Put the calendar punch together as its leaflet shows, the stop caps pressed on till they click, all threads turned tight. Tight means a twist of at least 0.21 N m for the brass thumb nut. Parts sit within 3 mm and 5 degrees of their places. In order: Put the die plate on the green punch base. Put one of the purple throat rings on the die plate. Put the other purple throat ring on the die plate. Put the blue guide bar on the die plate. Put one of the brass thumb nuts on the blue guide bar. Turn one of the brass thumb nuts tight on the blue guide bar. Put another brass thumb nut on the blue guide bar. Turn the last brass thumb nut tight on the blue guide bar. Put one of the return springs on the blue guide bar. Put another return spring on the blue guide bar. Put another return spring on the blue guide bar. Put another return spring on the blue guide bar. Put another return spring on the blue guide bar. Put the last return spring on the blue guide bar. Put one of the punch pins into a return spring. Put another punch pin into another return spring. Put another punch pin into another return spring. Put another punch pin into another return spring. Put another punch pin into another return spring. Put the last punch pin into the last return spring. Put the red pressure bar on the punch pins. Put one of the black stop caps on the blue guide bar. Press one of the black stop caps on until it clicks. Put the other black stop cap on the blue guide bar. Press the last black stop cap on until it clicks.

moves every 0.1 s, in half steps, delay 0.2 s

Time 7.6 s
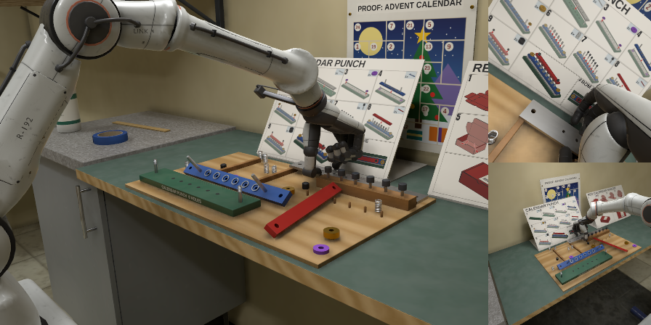C515 R545589520500600505575497566028t524532655i523601656m509562605r486557594l470555585e440498436

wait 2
Rt500508499i500495500
hold
Ri500495500
Rt500502499i500497499
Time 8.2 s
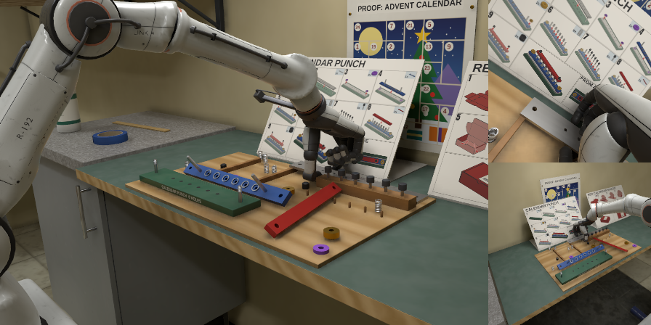C515 R545590520500600505575496566026t524533655i523600656m509562605r486557594l470555585e440498436

Rt501510497i502489496m500500497r500501497l501501497
Rt502518494i503481492m500500495r500500496l501501496
Rt502520492i504479491r500500496
Rt503521492m500500495r500500496l501501496
Rt502521492m500500496r500500496
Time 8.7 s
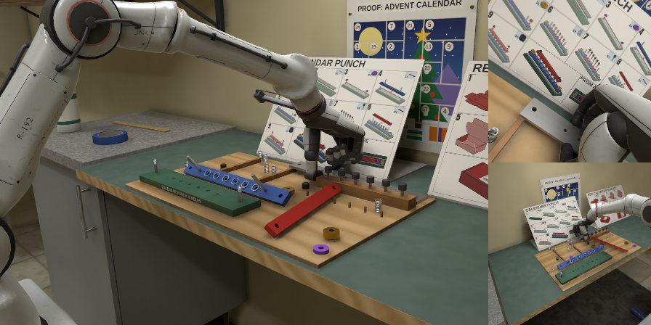C515 R545590520500600505575496566020t524538654i524597656m509562601r486557590l470556581e440498436

Rm500500496r500501496l501501497
Ri503480491m501500496r500501496l500501497
R498498501501500502500m501500496r499501496l500501497
R498496501m500500496r499501496l500501497
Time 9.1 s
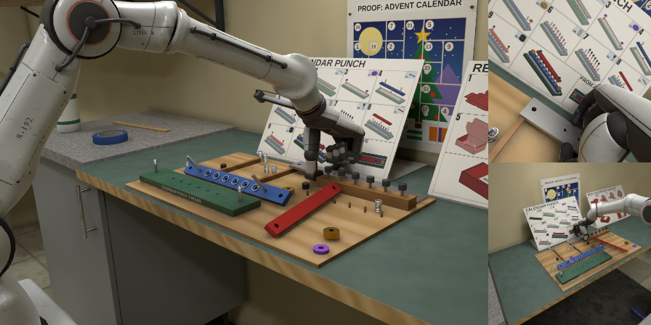C515 R545590519500600506575496566019t524539654i524597656m509562596r486558586l470557578e440498436

R499494498501500502500m500501496r499501497l500501497
R499490498503500503500
R499488498503500503500t502519494i503480492m500502498r500502498l500501498
R501484497503500503500t502516494i503483493l500500499
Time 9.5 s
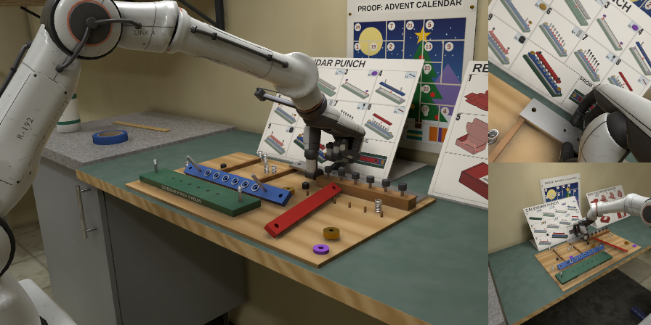C515 R545589520499600506575497566019t524540654i524597656m509563591r486559581l469559574e440498436

R495484504t502513495i503486494r500502500
R484490514t502510496i502489495m500499502r500500501l501499502
R473494526t501507498i501492497m500499504r500500503l501499503
R465494533502498499500t501504498i500495498m500499505r500499504l501499504
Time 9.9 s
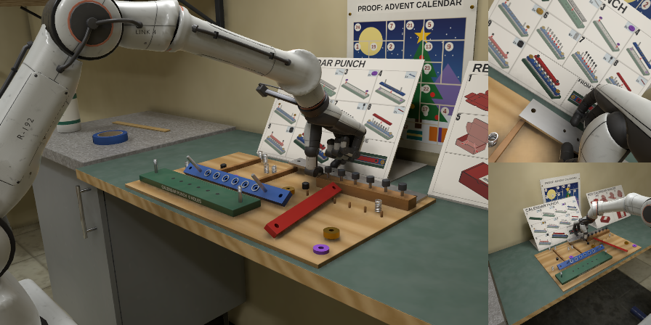C515 R544588520496600508575497566020t524539654i524596656m509564590r486560580l469559572e441498436

R462494536t501502499i500497499m500499505r500499504l501499504
R461496535m500499505r500499504l501498504
R464496531t501504499i501495499r500499503
R471500527t500503499m500500502
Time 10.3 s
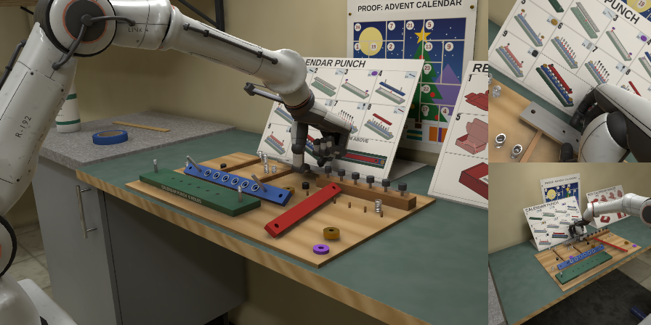C515 R536587529497600509574497567016t524540654i524594656m509562597r486559586l470557578e437497438

R481502519t500498501i500501501m500500505r500499505l500499504
R490502508t500501501i500497501m500500507r500499506l500499506
Rt500502501
Rt500504500i500496500
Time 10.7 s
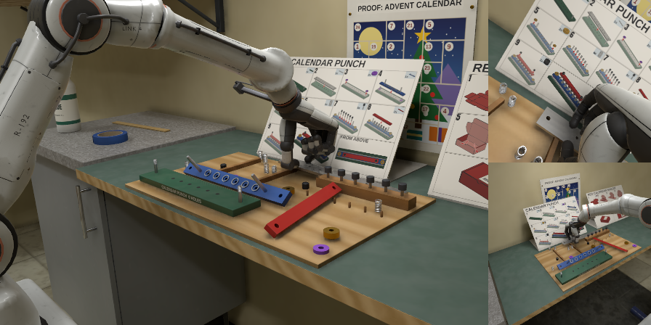C515 R531587533497600509574497567015t524541654i525592656m509562602r486558591l469555583e435496439

R499498498t500504500i500495500
Rt500503500
Rt500498500i500496500
R501490496t500492500i499510500
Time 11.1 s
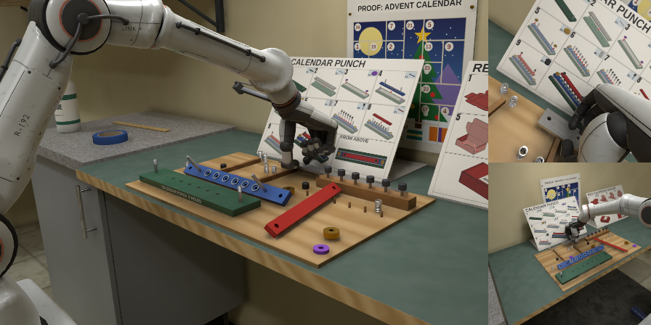C515 R531587533497600509574497567009t524545655i525587656m509562605r486557593l469555585e435496439

R508474491t499485502i498518500
R522464478497502499500t499489502i498520500
R541468458497504497500t499494500i499508500
R544488455497504497500i500499500
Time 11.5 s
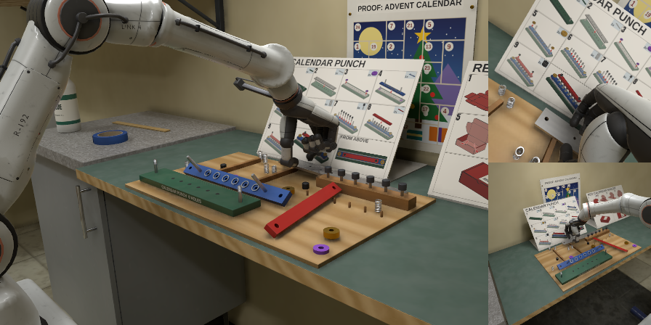C515 R534583531497600508575497566028t524533656i523602656m509562605r486557593l469555585e435496438

R534506465497504497500t500500498
R519514481t500500499
R506506492
hold
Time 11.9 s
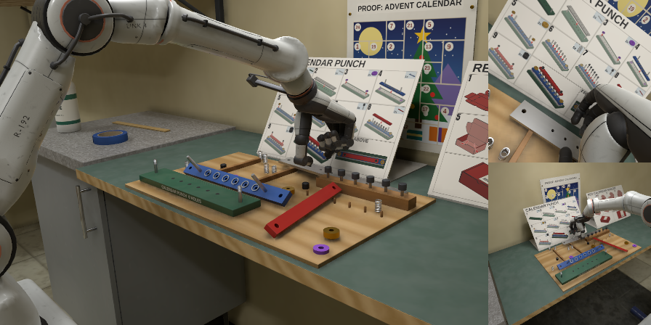C515 R541583524499600506576497565029t523532655i523602656m509562605r486557593l469555585e437497437

hold
hold
R504512499
R508526499501500497500
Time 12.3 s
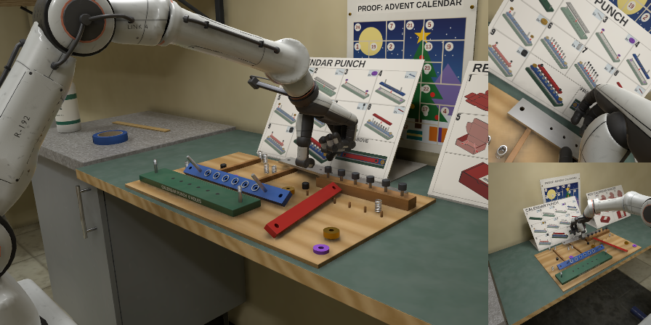C515 R542583524499600506576497565029t523532654i523602656m509562605r486557593l469555585e438497437

R506534498
R499530498
R499516498500502500500
hold
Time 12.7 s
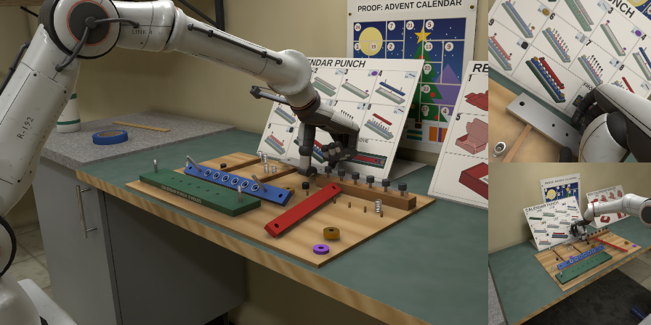C515 R543589524500600506576496565029t523532654i523602656m509562605r486557593l469555585e439498438

hold
R497498499
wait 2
Rt500504500i500495500
hold
Rt501507500i501495500
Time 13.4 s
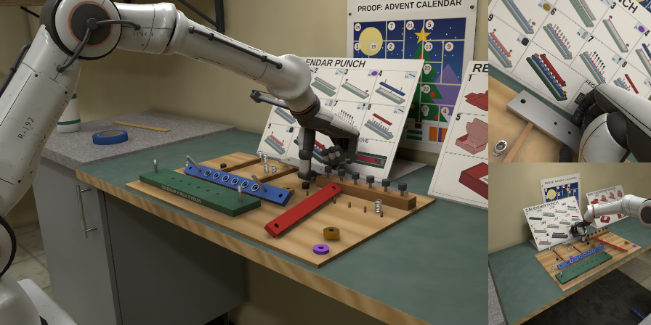C515 R543591524500600506577496564029t523532654i523602656m509562605r486557593l469555585e439498438

Rt500501500i500495500
Rt501507498i501493498m500500498r500500499l501501498
Rt501515495i502486494m500499495r500500496l501501496
Rt502523492i504480490
Rm500500495r500500496l501501496
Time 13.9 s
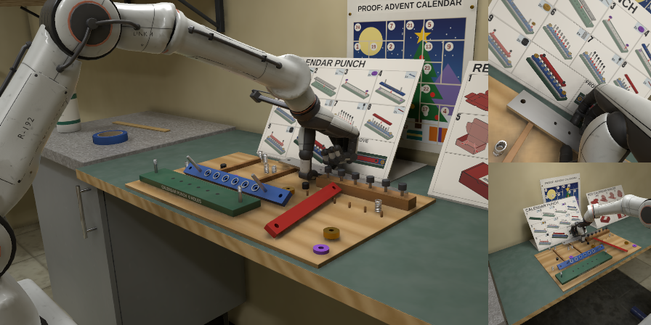C515 R543591524500600506577496564023t523535655i524596657m509562605r486557593l470555585e439498438

Ri504480491m500500495r500500496l501501496
Rr500500496
Rm500500496r499501496l500501497
Rt502521492m500500496r499501496l500501497
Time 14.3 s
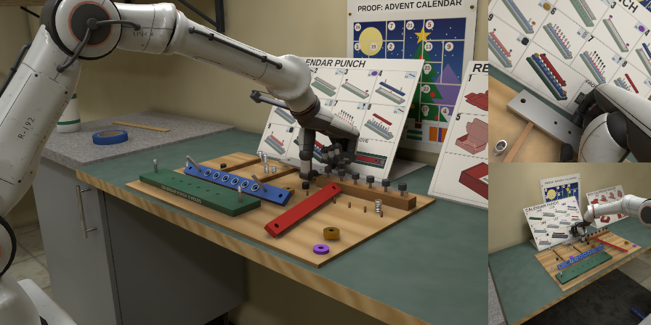C515 R543591524500600506577496564020t524537654i525596656m509561597r486558587l470557579e439498438

hold
Rm500501496r500501496l500501497
hold
R497496499
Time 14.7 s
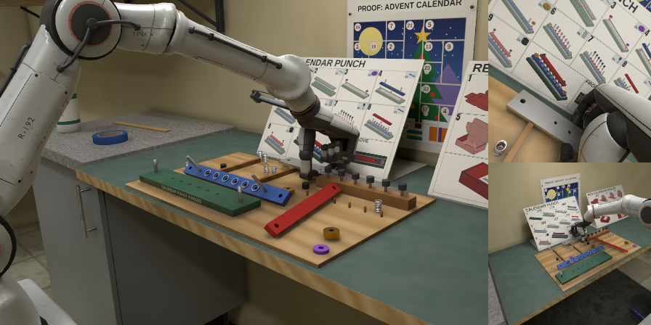C515 R543591524500600506577496564020t524537654i525596656m509561593r486558583l470558575e439498438

Rm500502498r500502498l500501499
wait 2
R499494498
R499492498503500501500
R499488498503500503500
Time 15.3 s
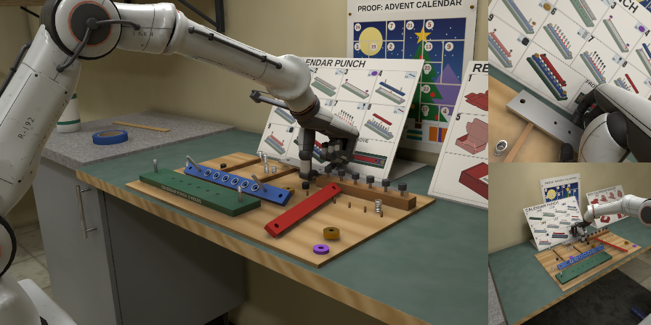C515 R543591524500600506577496564021t524537654i525596656m509564589r486560579l469560573e439498438

R499484498503498503500
R501484497503500503500
R499486498503500503500
R489490506
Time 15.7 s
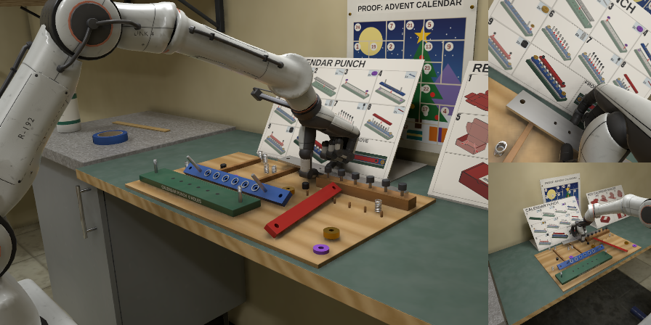C515 R543590524498600507577497564021t524537654i525596656m509564589r486560579l469560573e440498437

R477494514501498502500
R469494521500496500500
R466492524500496500500
R467492522500496500500
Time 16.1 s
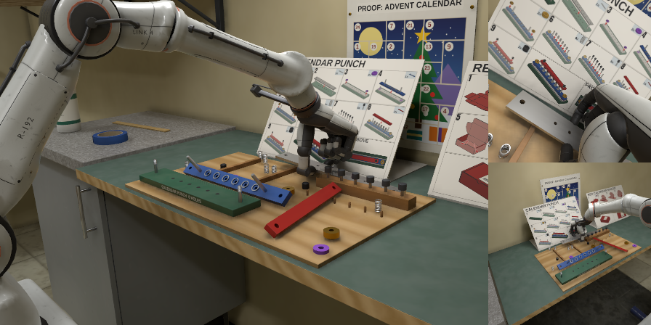C515 R540589526496600509576497565021t523537654i525596656m509564589r486560579l469560573e438498438

R474494517500496500500
R484498510499498498500
R492502503497498497500
R497504499
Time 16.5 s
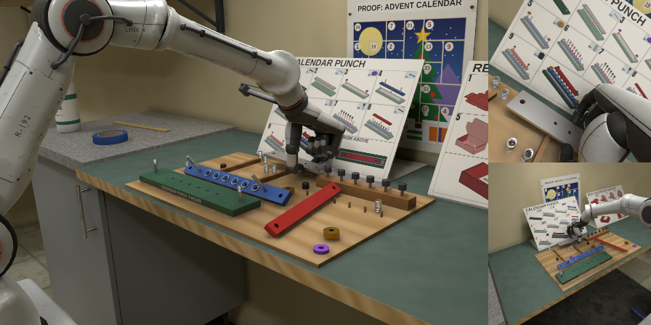C515 R534588530496600508574497567021t523537654i525596656m509564589r486560579l469560573e436497438

R499502498497500499500
Rt504521492r499501500
R499496498499500498500
hold
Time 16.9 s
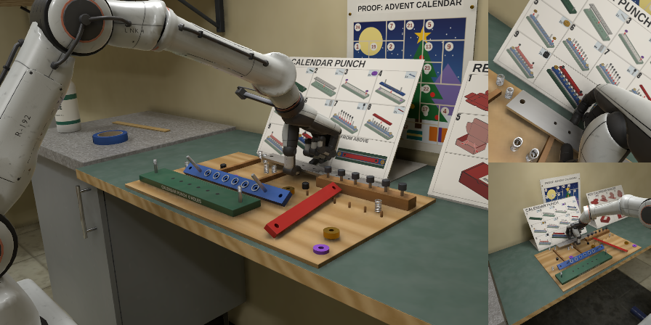C515 R533590531498600506574497567021t523537654i525596656m509564589r486560579l469560573e436497439

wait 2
R497498499t501511496i501489496
Rt499500500i500499500
Rt500499500i500501500
R499498498t500499500i500501500
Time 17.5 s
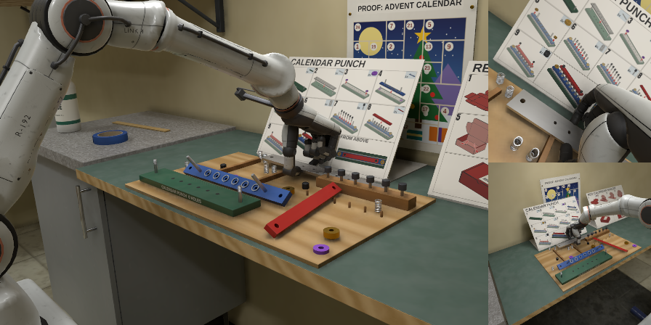C515 R533590531499600506574497567022t524537655i525596656m509564589r485561580l469560573e436497439

Rt500499500i500502500
Rt500498500i500502499
Rt500497500i500503499
hold
Rm500498506r500497504l501497503
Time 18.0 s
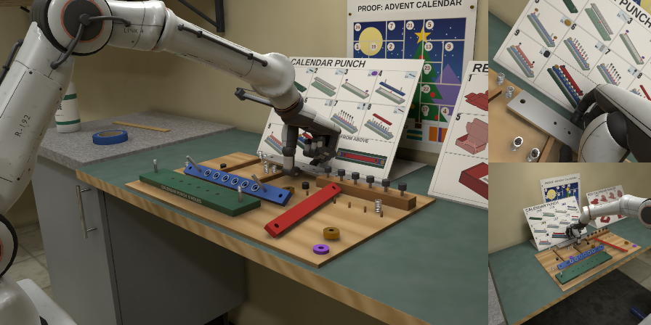C515 R533590531499600506574497567026t524534655i524599656m509564589r485561580l469560573e436497439

Ri499500501m500497510r501496505l500498504
Rm500498512r500500507l501497507
Rm500500509r500499506l501499504
Rm500500506
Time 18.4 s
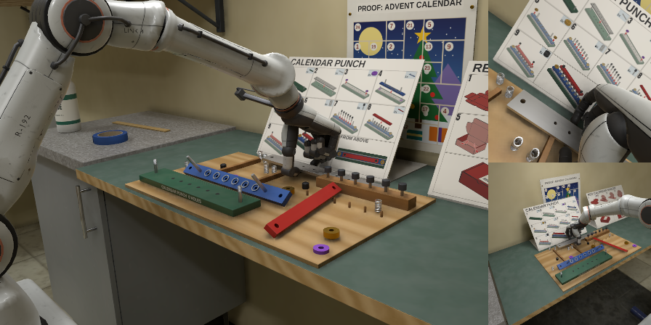C515 R533590531499600506574497567029t524531655i524601656m509562596r486558584l469558576e436497439

Rm500500504r500500503l500500502
Rr500500503l500500502
R499488498r500500503l500500502
R501470496r500500503l501500502
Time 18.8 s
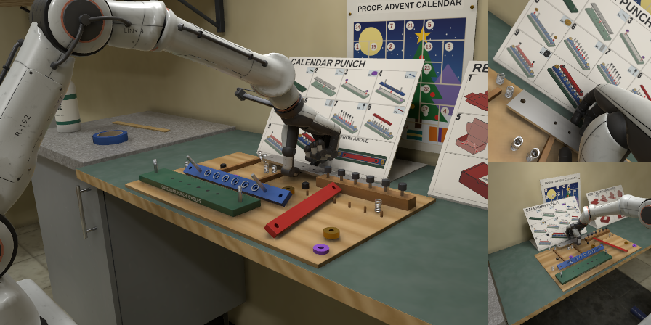C515 R533590531499600506574497567028t524531655i523601657m509561604r486557589l469556580e436497439

R514458485r500500503l501500502
R531460466l501500502
R537478460502498499500l500499502
R528500469
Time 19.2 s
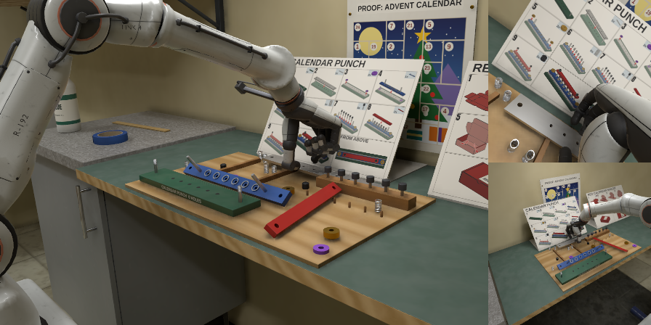C515 R535584529499600506574497567028t524531655i523601657m509562605r486558593l470556583e436496437

R515512482
R506506492l501500500
hold
hold
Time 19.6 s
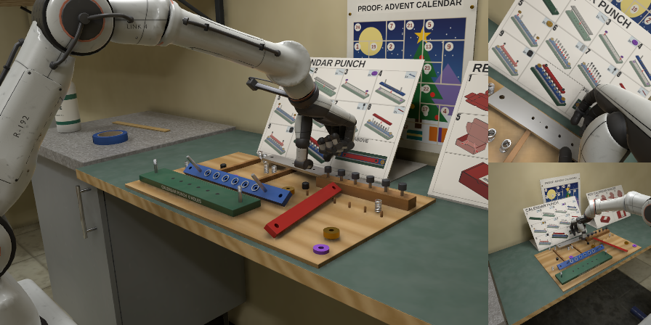C515 R541584523499600507573496568028t524531655i523601657m509562605r486557594l469555585e438497436

hold
R497512499
R499526498
R499532498
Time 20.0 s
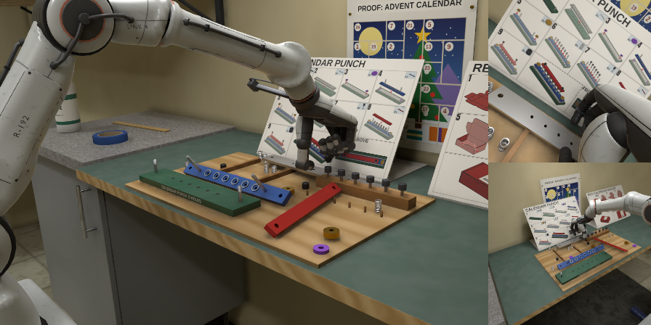C515 R541585523499600507573496568028t524531655i523601657m509562605r486557594l470556584e438497436

R499526498
R497514499
hold
hold
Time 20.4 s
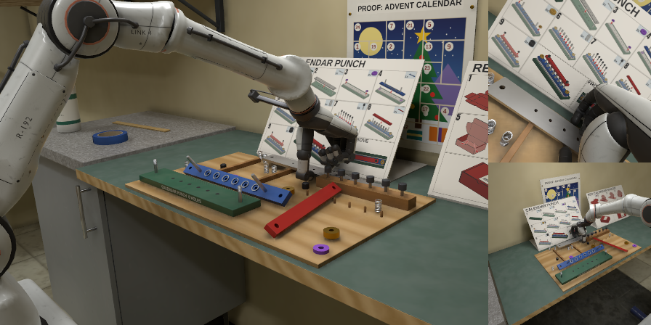C515 R541591523499600507573496568028t524531655i523601657m509562605r486557594l470556585e439498437

Rt499501500
hold
R499500498
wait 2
Rt501507500i501495500
hold
R500500500t501506500i500495500
Rt500503499i500496498r500500499
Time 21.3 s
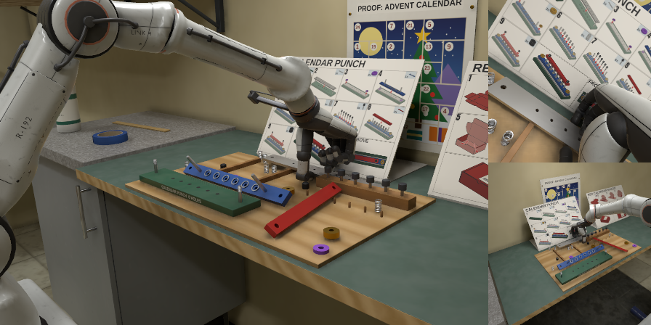C515 R541591523499600507573496568026t523533655i524600657m509562605r486557594l470556585e439498437

Rt501511496i502489495m500500496r500500496l500500497
Rt502519493i504482492m500499495l501500496
Rt502521492i503480491r500500496l501501496
Rt502521493i503480492m500500495r500500496l501501496
Rt502521493m500500495r500500496
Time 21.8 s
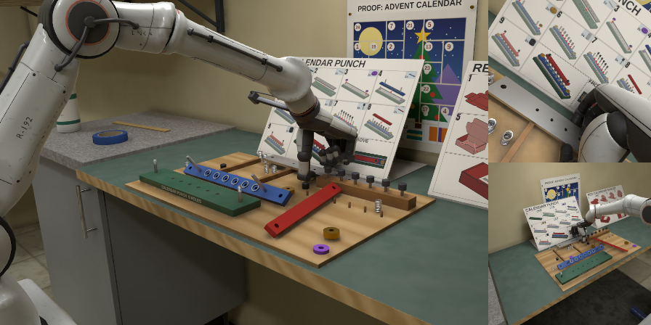C515 R541591523499600507573496568021t524537654i525596656m509561602r486557591l470556582e439498437

Rr500501496l500501497
Rm500500496r500501496l500501497
R499486498m500500496r500501496l500501497
R499466498
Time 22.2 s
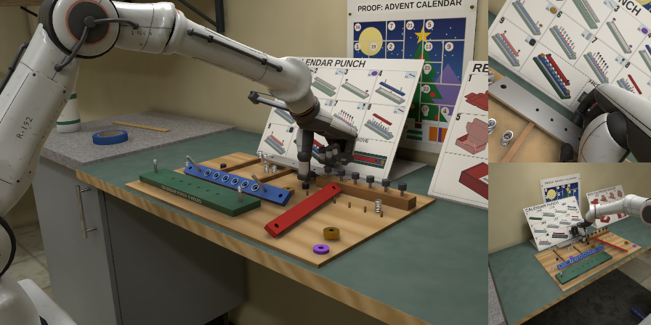C515 R541591523499600507573496568020t524537654i524596656m509561596r486557586l470557578e439498437

R493440498m500501497r499501497l500501497
R482420496
R464418489499500498500
R446432485497502499500t502521492m500502498r500502498l500501499
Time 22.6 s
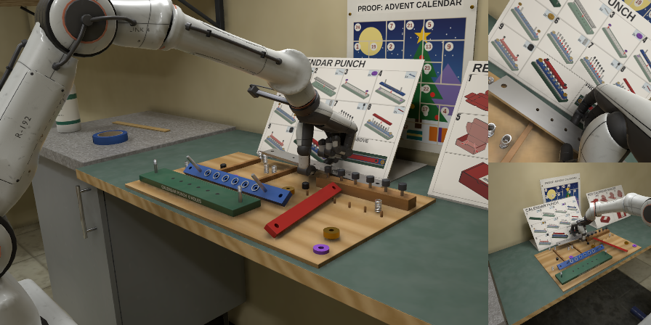C515 R540583523499600507573496568020t524537654i524596656m509562591r486559582l469558574e436495435

R430452482
R421468481
R418476477
R416480478496500501500
